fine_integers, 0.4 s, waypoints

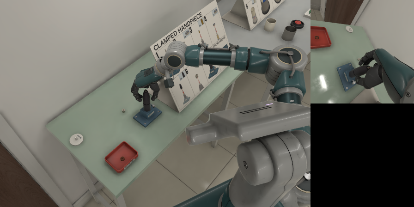R 580 -31 115, 0 0 -100, 48 88 0, 32, tips 15 23 124, 24 71 125, 6 71 125, -10 40 66, -22 39 60. Base. Camera -31 193 864, 59 -25 -77, -42 -91 -3
58016,-3100,11490,-7793,-30412,60,3249,1503,2315,12402,2374,7073,12520,648,7053,12478,-1024,4023,6631,-2176,3871,5987,0,0,0

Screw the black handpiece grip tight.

58197,-3136,11418,3212,-31261,-2,3243,1522,2343,12404,2376,7076,12518,650,7045,12473,-1026,4028,6649,-2152,3867,5981,5,-14,-3
